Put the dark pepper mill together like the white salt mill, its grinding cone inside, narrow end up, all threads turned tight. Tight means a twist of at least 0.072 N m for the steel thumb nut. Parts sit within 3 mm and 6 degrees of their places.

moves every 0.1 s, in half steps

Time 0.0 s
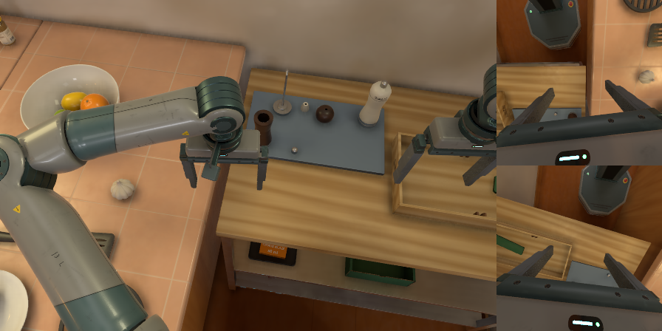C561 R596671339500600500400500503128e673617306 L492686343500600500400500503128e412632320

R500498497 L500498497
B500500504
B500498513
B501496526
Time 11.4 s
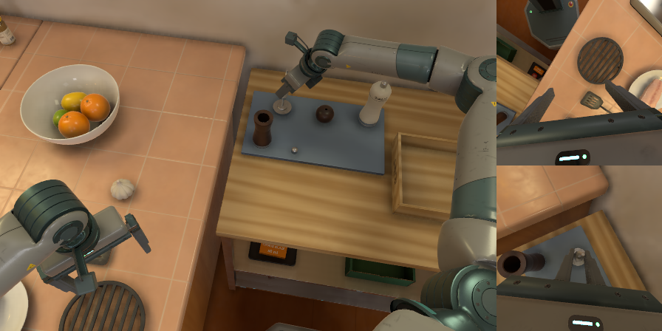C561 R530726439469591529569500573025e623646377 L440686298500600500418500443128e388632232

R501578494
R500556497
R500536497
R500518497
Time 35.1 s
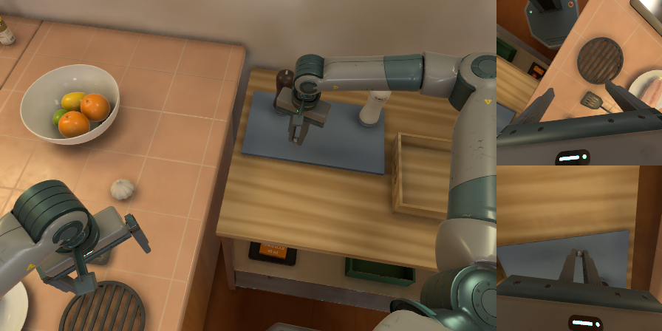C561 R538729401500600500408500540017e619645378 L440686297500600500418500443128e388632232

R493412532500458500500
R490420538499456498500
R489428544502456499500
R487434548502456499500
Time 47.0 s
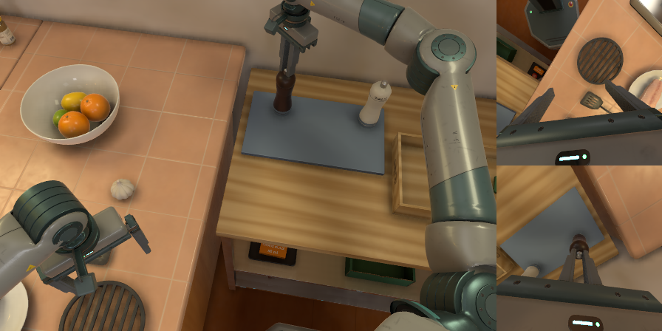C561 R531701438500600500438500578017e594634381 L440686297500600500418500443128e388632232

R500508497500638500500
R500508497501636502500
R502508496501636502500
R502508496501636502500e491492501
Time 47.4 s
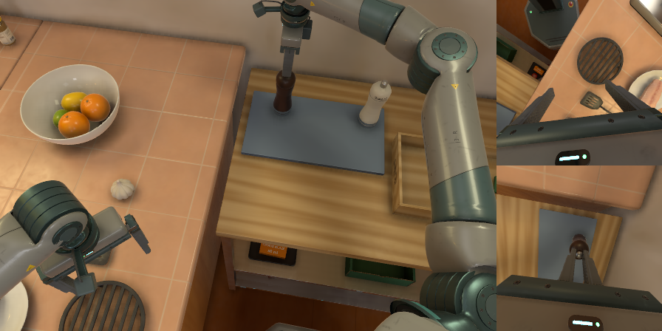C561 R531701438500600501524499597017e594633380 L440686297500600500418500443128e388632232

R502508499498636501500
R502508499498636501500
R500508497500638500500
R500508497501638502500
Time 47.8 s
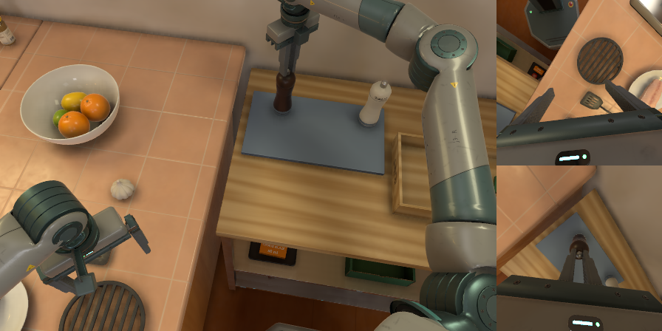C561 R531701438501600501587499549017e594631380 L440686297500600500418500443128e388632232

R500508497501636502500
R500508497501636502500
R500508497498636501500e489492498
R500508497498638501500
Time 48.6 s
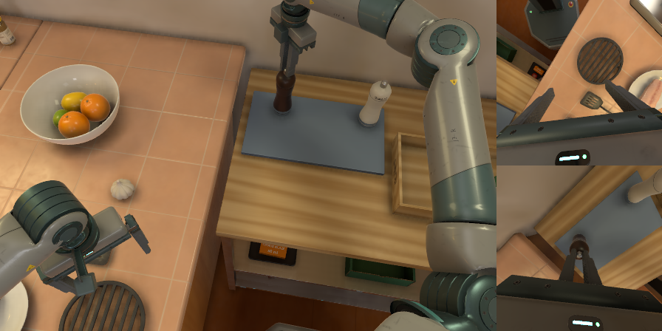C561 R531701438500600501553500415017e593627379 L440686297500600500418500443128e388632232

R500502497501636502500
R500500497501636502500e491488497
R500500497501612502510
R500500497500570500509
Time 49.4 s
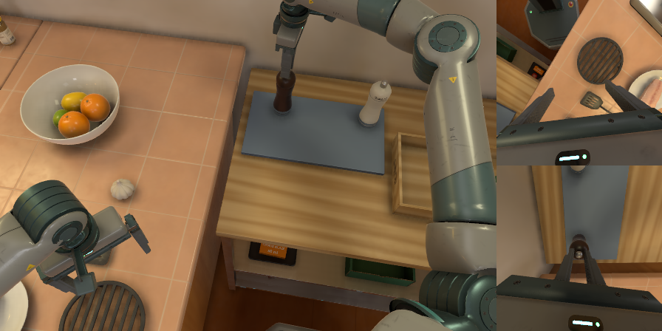C561 R531702438500600501472501404026e592625379 L440686297500600500418500443128e388632232

R502498499500394500500
R500498497500372500500
R500498497500366500500
R500496497500364500500e491510504
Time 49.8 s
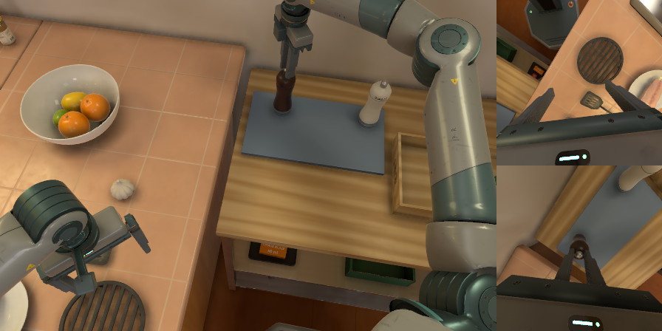C561 R531702438500600500535500406026e593627379 L440686298500600500418500443128e388632232

R500498497500364500500
R500496497500364500500
R500498497500364500500
R500498497502364499500
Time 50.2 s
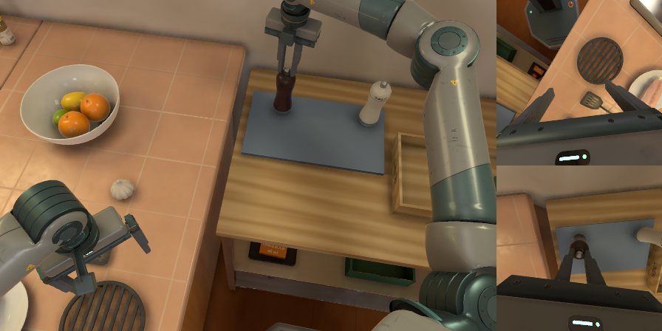C561 R531701438500600500595500470026e594629380 L440686297500600500418500443128e388632232

R500498497502364499500
R500498497500364500500
R503498498500364500500
R502498499500364500500e492510503
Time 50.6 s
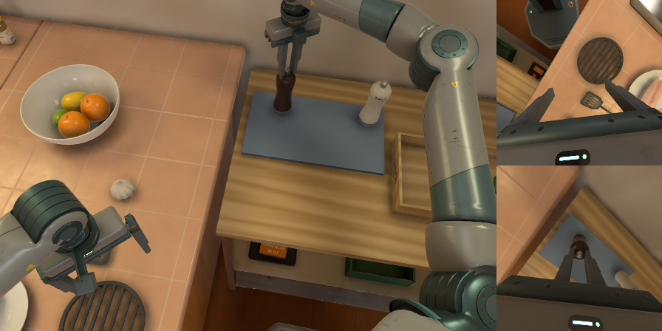C561 R531701438500600500587500549026e594631380 L440686297500600500418500443128e388632232

R500498497500362500500
R500498497500362500500
R500498497500364500500
R502498496500364500500
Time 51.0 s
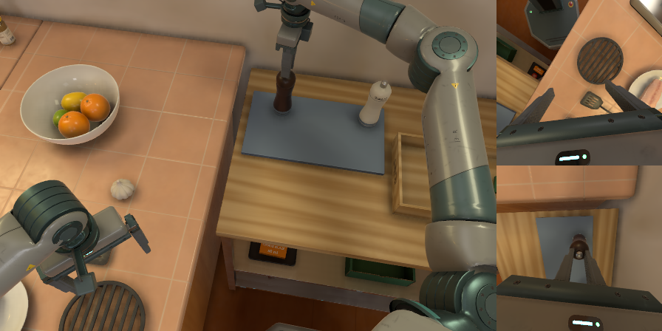C561 R531701438500600500524500597026e595633380 L440686297500600500418500443128e388632232

R500498497500364500500
R500498497502364499500
R500498497502364499500e490504502
R500498497500364497500
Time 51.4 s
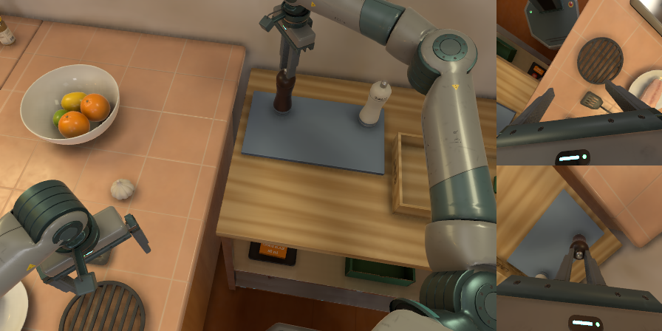C561 R531702438500600501446499584026e595635381 L440686297500600500418500443128e388632232

R500496497499364498500
R500498497499364498500
R500498497500364500500
R500498497500362500500
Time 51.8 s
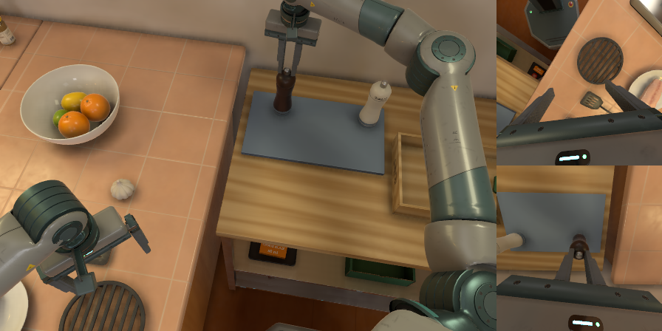C561 R531702438500600500402500519026e595636381 L440686297500600500418500443128e388632232

R500496497500362500500
R500498497500364500500e490506502
R502498499500388500500
R500498497500432500500
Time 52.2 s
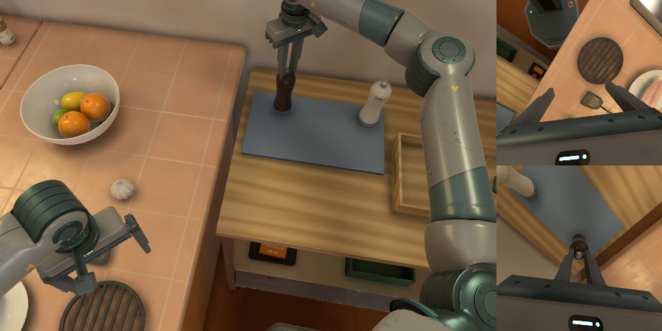C561 R531701438500600500415500448026e595637381 L440686297500600500418500443128e388632232

R500498497502470499500
hold
hold
hold
R503498498
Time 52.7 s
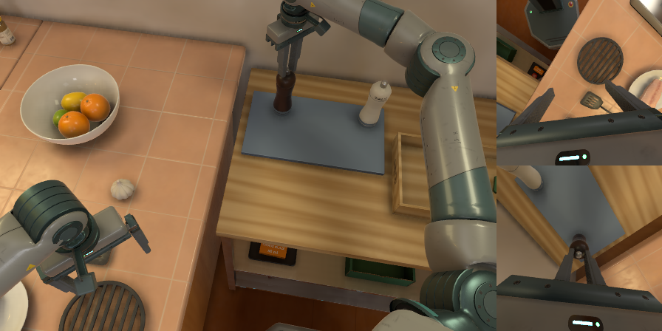C561 R531701438500600501419501442026e595637381 L440686297500600500418500443128e388632232

R503500498500500500474
hold
hold
hold
R500500497500508500500
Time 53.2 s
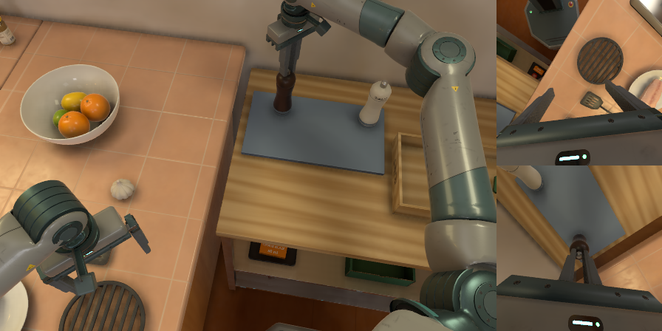C561 R531702438500600501419501442017e595637381 L440686297500600500418500443128e388632232

R500500497500546500500
R500502497500592500500
R500504497500624500500
R500506497500632500500
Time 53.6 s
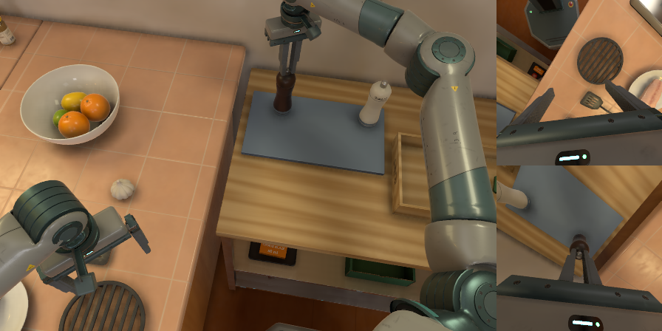C561 R531702438501600501402501480017e595636381 L440686297500600500418500443128e388632232

R500506497501608502500e493498500
R500508497501580502500
R502508499501558502500
R502508499498550501500
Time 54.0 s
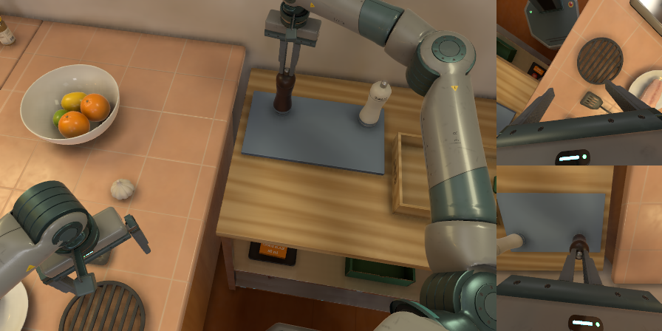C561 R531702438500600501406500534017e595636381 L440686297500600500418500443128e388632232

R502508499498548501500
R500508497500552500500
R500508497500578500500
R500510497500608500500
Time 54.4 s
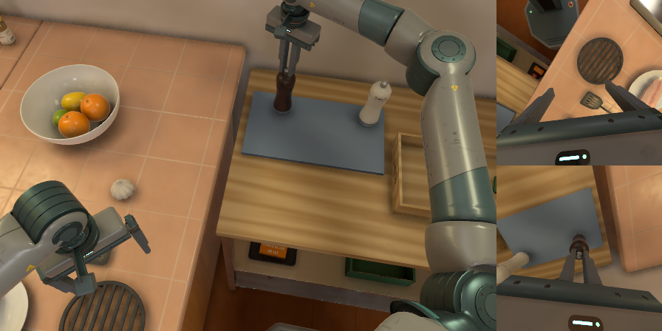C561 R531702438500600501418500557017e595635381 L440686297500600500418500443128e388632232

R502510499500630500500e493496497
R503510498501638502500e496496501
R503510498501640502500e496496501
R500510497501640502500e494496499
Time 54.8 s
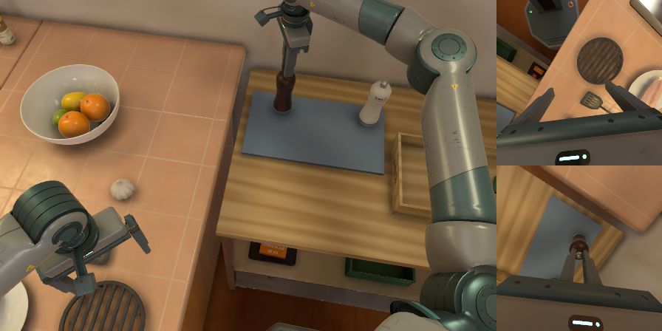C561 R531702438500600501489499599017e594634381 L440686297500600500418500443128e388632232

R500510497500640500500
R503510498500640500500
R503510498500642500500
R503510498500642500500
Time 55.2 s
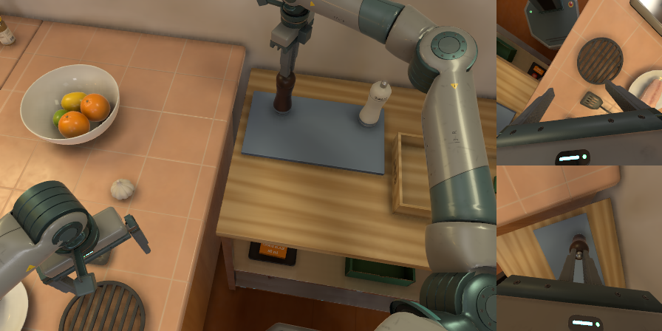C561 R531702438500600501566499575017e594632380 L440686297500600500418500443128e388632232

R502510496500642500500
R502508496500640500500e492492499
R500508497501640502500e490490500
R503510498501640502500
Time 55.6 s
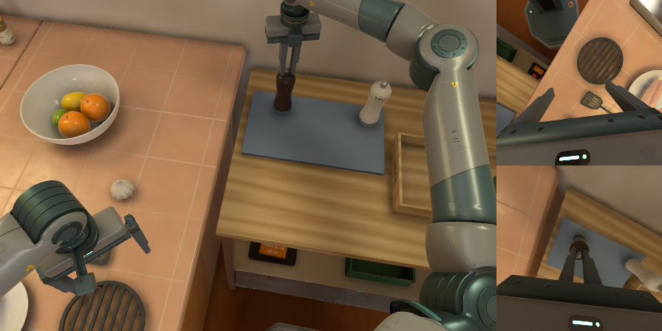C561 R531702438500600501600500502017e594630380 L440686297500600500418500443128e388632232

R502508499500642500500
R502508499498642501500
R500506497498642501500
R502506496500636500500
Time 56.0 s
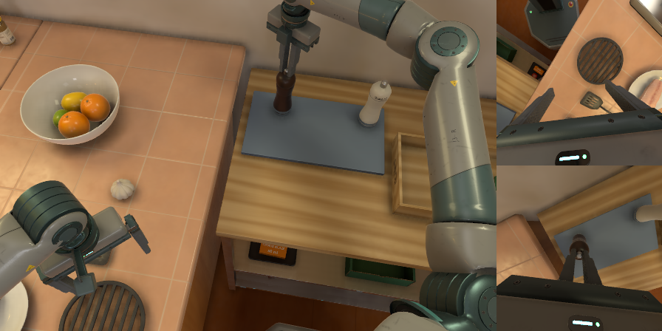C561 R531702438500600500568500427017e593629380 L440686297500600500418500443128e388632232

R500504497500610500500
R500504497500580500500e489492498
R500502497500558500500
R500502497500550500500
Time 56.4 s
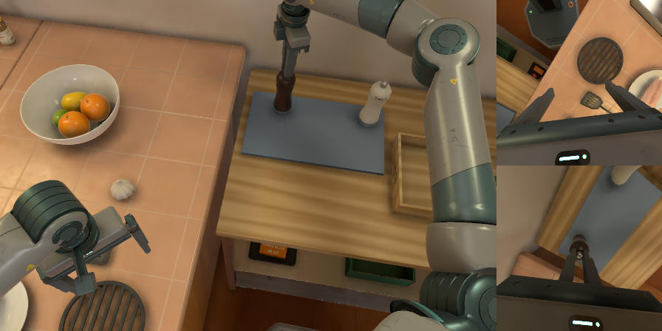C561 R531702438500600500523500403017e593627379 L440686297500600500418500443128e388632232

R500502497500548500500
R500502497500546500510
R500502497500532500509
hold
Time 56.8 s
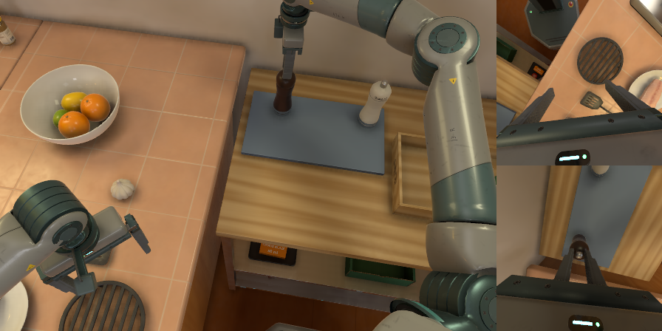C561 R531702438501600500494500400026e592626379 L440686297500600500418500443128e388632232

hold
R502494496501494502500
R502496496500458500500
R502496499500416500500
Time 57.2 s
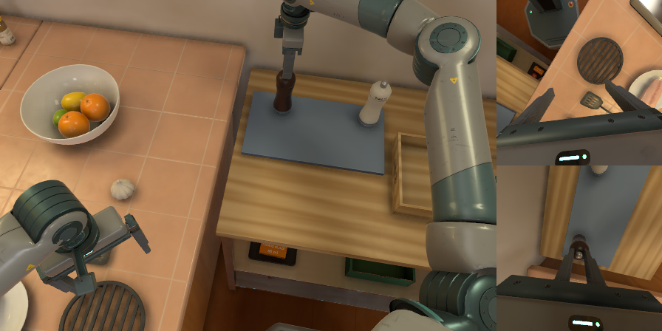C561 R531702438500600500498500400026e593626379 L440686297500600500418500443128e388632232

R500498497500386500500
R500498497500374500500
R500498497500370500500
R500496497500370500500
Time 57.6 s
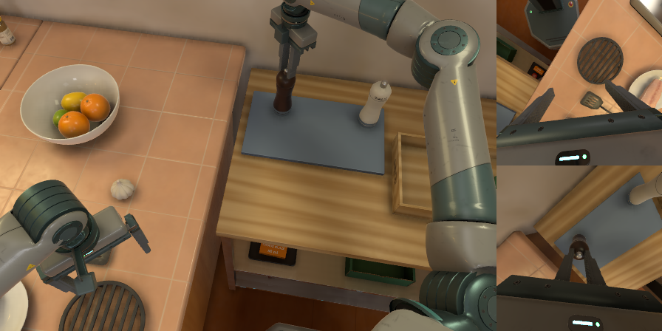C561 R531702438500600500564500423026e594629380 L440686297500600500418500443128e388632232

R502496499500370500500e494512502
R502498499500370500500
R500498497500370500500
R500498497500370500500
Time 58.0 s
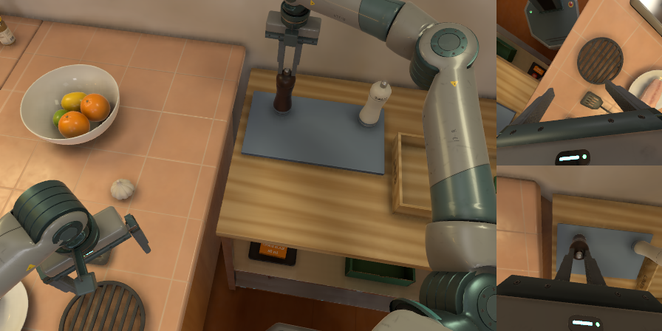C561 R531702438500600500599500490026e594631380 L440686297500600500418500443128e388632232

R502498496502370499500
R500498497500370500500e496510501
R500498497500370500500
R500498497500370500500
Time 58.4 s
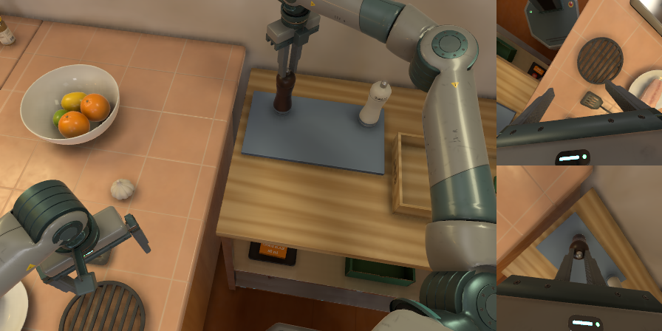C561 R531702438500600500578500562026e594632380 L440686297500600500418500443128e388632232

R500498497500370500500
R500498497500370500500
R500496497500370500500
R500498497500370500500e491506501
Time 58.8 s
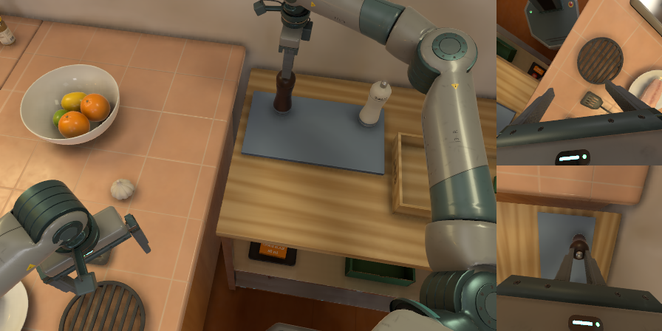C561 R531702438500600500512500599026e595634381 L440686297500600500418500443128e388632232

R500498497500370500500
R500498497500370500500
R500498497500370500500
R500498497502370499500
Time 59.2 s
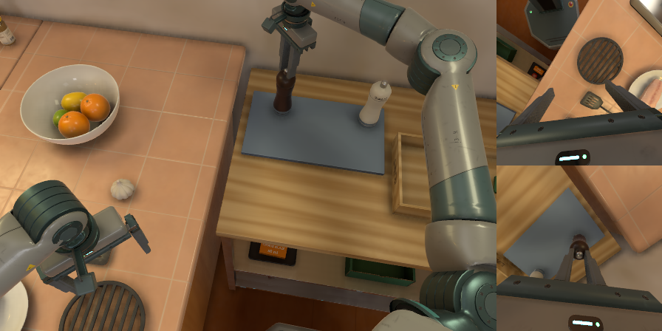C561 R531702438500600500439500580026e595635381 L440686297500600500418500443128e388632232

R502498499502370499500
R500498497500370497500
R500498497499370498500e487502499
R500498497499370498500
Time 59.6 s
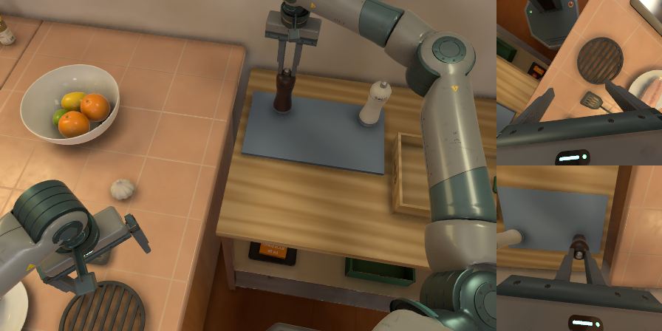C561 R531702438500600500401500514026e595636381 L440686297500600500418500443128e388632232

R502496499500370500500
R500496497500378500500
R502498496500414500500
R502500496500454500500
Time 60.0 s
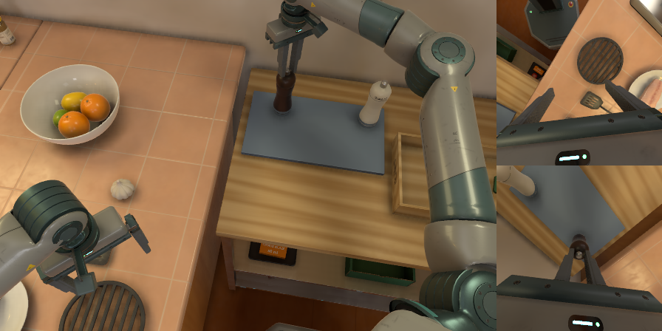C561 R531702438500600500415500447026e595637381 L440686297500600500418500443128e388632232

R500498497
hold
hold
hold
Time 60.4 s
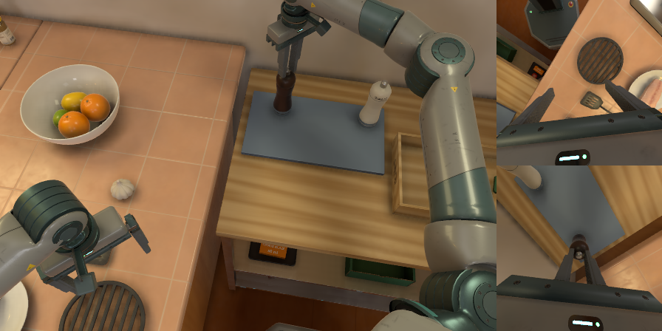C561 R531702438500600500419500441026e595637381 L440686297500600500418500443128e388632232

R500498497502500499474
hold
hold
hold
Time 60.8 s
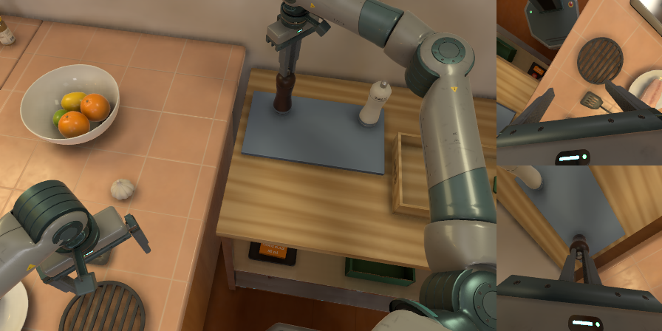C561 R531702438500600501419501441016e595637381 L440686297500600500418500443128e388632232

R502498499500524500500
R502500499500568500500
R500502497500608500500
R500504497500628500500
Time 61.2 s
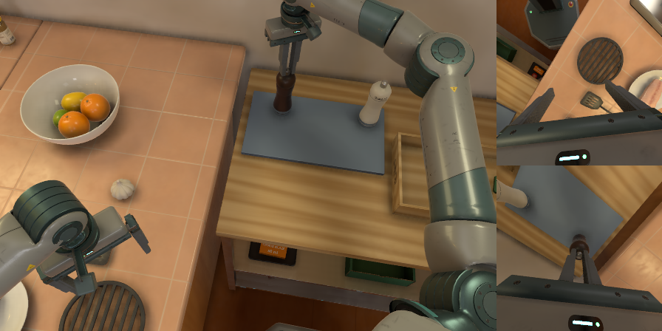C561 R531702438500600500402500479016e595637381 L440686297500600500418500443128e388632232

R500506497500634500500
R502506499501636502500e491494501
R502508499501636502500
R500508497500636500500
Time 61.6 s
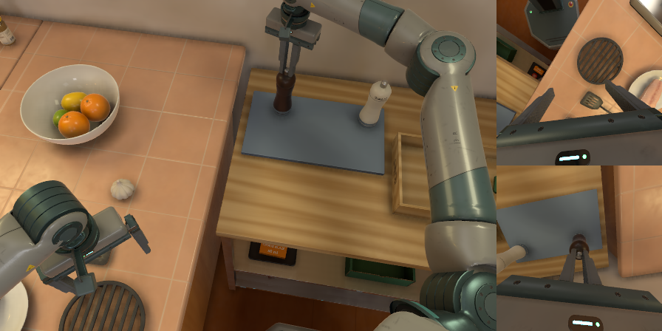C561 R531702438500600501417500556016e595636381 L440686297500600500418500443128e388632232

R502506496500636500500
R500506497500636500500
R500506497501636502500
R500506497501638502500e493496500
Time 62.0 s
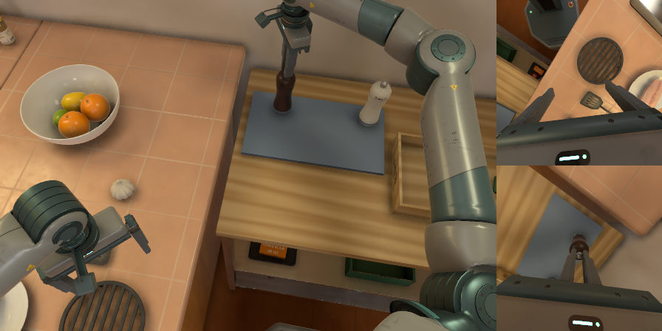C561 R531702438501600501483499599016e594635381 L440686297500600500418500443128e388632232

R500506497501638502500
R502506499501636502500
R503506498501636502500
R502506499500636500500e491492497
